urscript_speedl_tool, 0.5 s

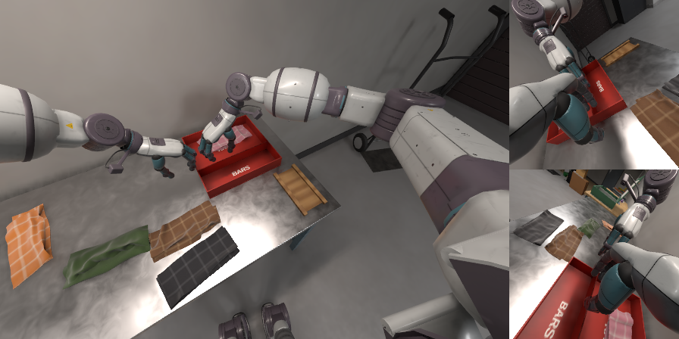R -130 533 460, -1 100 -1, -86 -1 -51, 53, tips 21 21 153, 30 95 155, 6 95 154. L -267 531 378, 3 100 1, -86 3 -50, 53, tips 21 -21 153, 30 -94 155, 5 -94 155. Base. Head -14 54. Camera 673, 0 81 58, 100 0 0

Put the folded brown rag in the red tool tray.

speedl(in_tool([0.142, 0.164, 0.025, 0.01, 0.00, -0.01]), a=5) # right
rq_move(142) # right
set_thumb([0.000, 0.000, 0.000]) # right
set_index([0.000, 0.000, 0.000]) # right
set_middle([0.000, 0.000, 0.000]) # right
speedl(in_tool([0.148, 0.146, 0.019, 0.00, 0.00, -0.02]), a=5) # left
rq_move(142) # left
set_thumb([0.000, 0.000, 0.000]) # left
set_index([0.000, 0.000, 0.000]) # left
set_middle([0.000, 0.000, 0.000]) # left
set_base([0.000, 0.000, 0.000])
set_head([0.00, 0.00])
